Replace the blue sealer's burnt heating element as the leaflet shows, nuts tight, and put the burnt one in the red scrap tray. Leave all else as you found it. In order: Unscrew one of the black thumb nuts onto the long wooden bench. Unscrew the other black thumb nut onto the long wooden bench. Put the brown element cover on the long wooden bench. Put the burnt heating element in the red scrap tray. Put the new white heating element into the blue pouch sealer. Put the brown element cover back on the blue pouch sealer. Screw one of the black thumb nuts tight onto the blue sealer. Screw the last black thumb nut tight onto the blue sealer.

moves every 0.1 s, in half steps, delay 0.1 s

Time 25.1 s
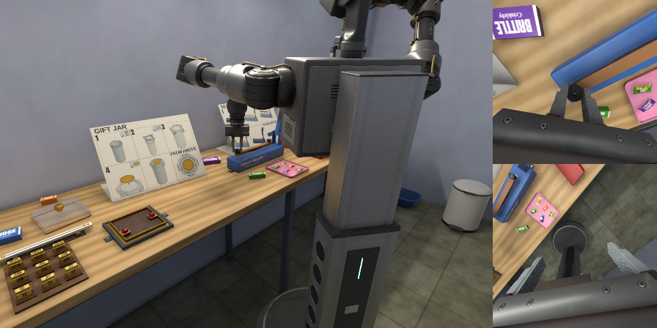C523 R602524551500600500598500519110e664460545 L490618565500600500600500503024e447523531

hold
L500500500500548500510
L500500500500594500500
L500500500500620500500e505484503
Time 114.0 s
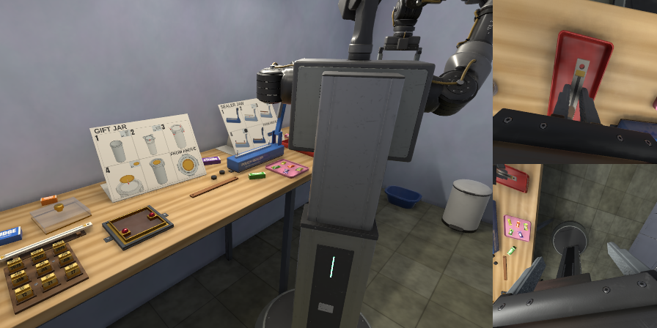C523 R642525530500600500596500472110e695460496 L595628622500600500424500435017e555533581

hold
hold
L503510492
L503524486
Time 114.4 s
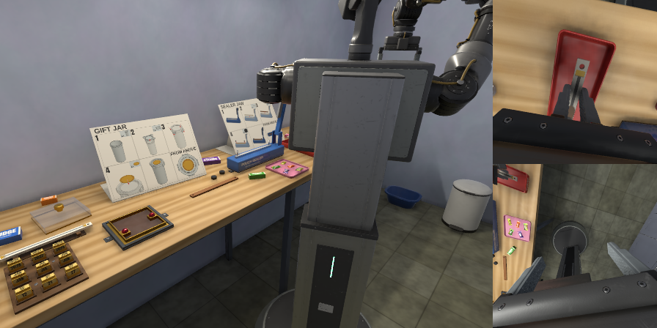C523 R642525530500600500596500472110e695460496 L595629621500600500424500435017e555533581

L503538486
L502540494
L502534498
L500526500e504530494
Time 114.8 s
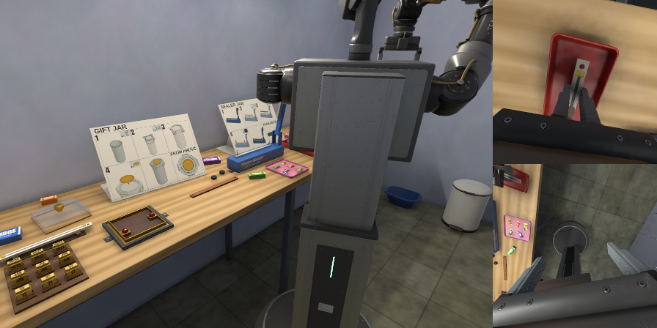C523 R642525530500600500596500472110e695460496 L596637620500600500424500435017e556538580

L498520500
L498516500
L500510500
hold
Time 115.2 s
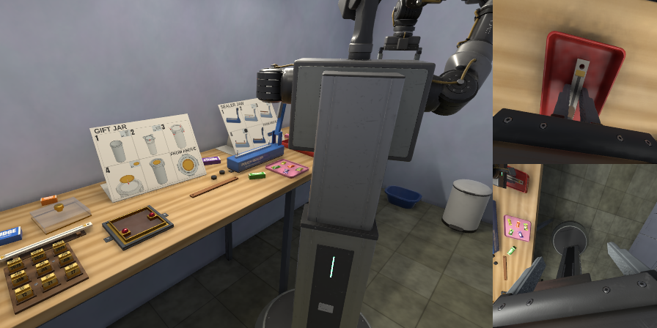C523 R642525530500600500596500472110e695460496 L596640620500600500424500435017e557542580

hold
L500500500500500500514
hold
hold
hold
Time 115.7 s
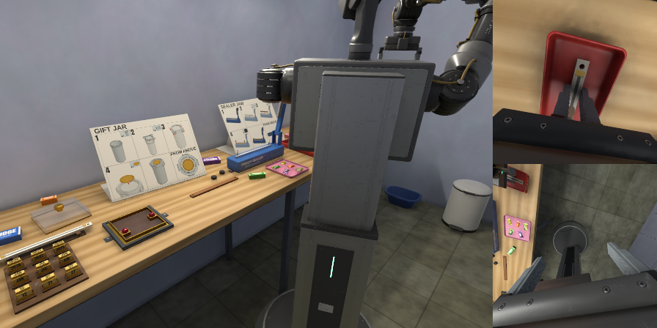C523 R642525530500600500596500472110e695460496 L596640620500600500424500435028e557542579

L500498500
L500484500
L500464500
L500442500
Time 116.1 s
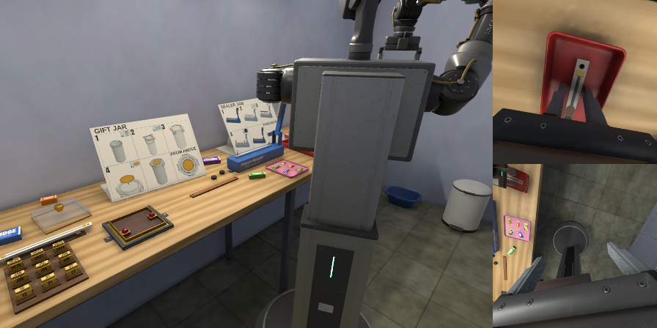C523 R642525530500600500596500472110e695460496 L596638620500600500424500435031e556540580

L498428498
L495414492
L487410485498496500503
L481426479498482500500
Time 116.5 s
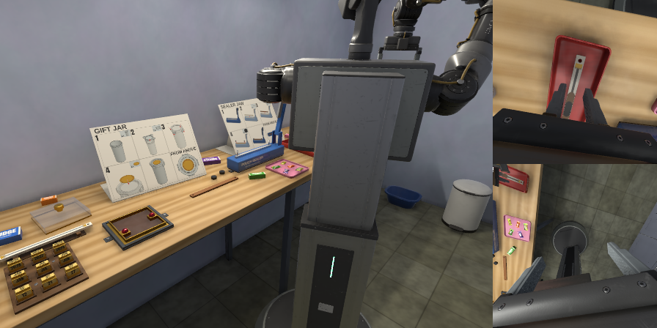C523 R642525530500600500596500472110e695460496 L595623619500600501424500435031e550528583

L478446474500468500504
L476464468500462500500
L472468464498460500500
L471470462498460500500e454468505
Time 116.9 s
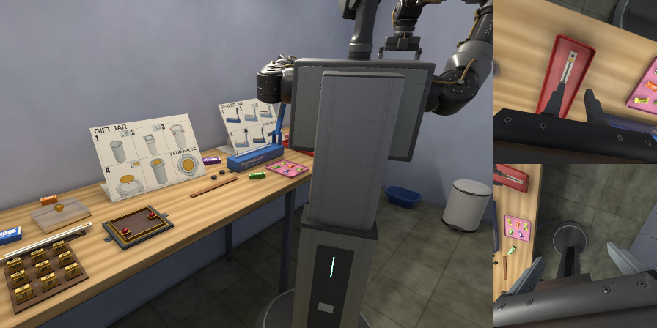C523 R642525530500600500596500472110e695460496 L591613613500600501439501421035e539522585

L469470462500460500504e454464503
L469472460500462500500e456468501
L469474460498462500500e454476501
L469474460498460500500e458476499
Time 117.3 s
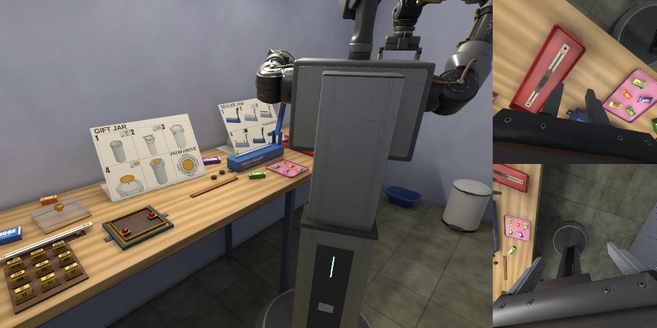C523 R642525530500600500596500472110e695460496 L585607606500600501463501407039e530516585

L469474460498460500504e460474497
L471474462498462500500e466466494
L472474464498464500500e471462492
L474478468498468500500e474468492
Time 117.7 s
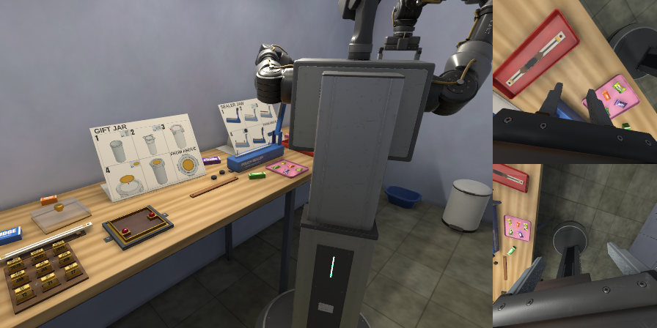C523 R642525530500600500596500472110e695460496 L579602598501600500488500401043e522509584

L480482473500474502500e476484496
L485486481500482502500e482496499
L489490487500488500500e486498499
L495496492498494500500e490498499
